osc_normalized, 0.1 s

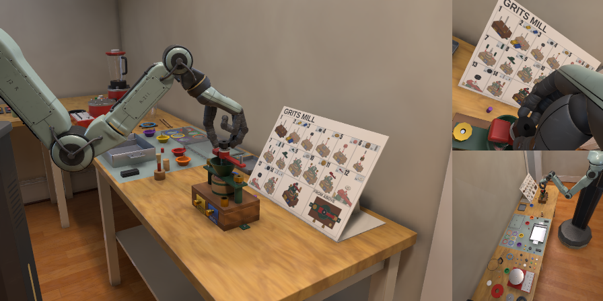R 152 -586 1003, 0 0 -100, 11 -99 0, 27, tips 18 33 148, 31 79 150, 8 78 150, -13 52 67. Base. Camera -849 -451 1327, 94 -13 -33, -14 -99 0

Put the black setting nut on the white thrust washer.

[0.000, 0.000, 0.000, -0.001, -0.002, -0.025, 0.79, -0.004, -0.030, 0.009, 0.003, 0.014, 0.004, 0.000, 0.017, 0.007, 0.000, 0.000, 0.000, 0.000, 0.000, 0.000]
